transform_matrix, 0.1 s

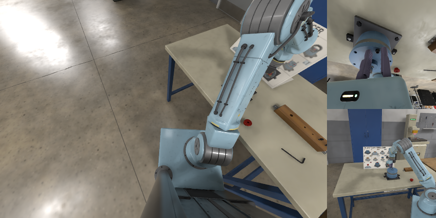R 462 -312 962, 0 0 -100, -40 -92 0, 22. Camera 2 188 1428, 43 3 -90, 6 -100 0
matrix: 0.915 -0.403 0.005 0.462 -0.403 -0.915 0.002 -0.312 0.004 -0.003 -1.000 0.962; gripper: 0.022

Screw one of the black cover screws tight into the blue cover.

matrix: 0.996 0.084 0.013 0.467 0.084 -0.996 0.002 -0.313 0.013 -0.001 -1.000 0.963
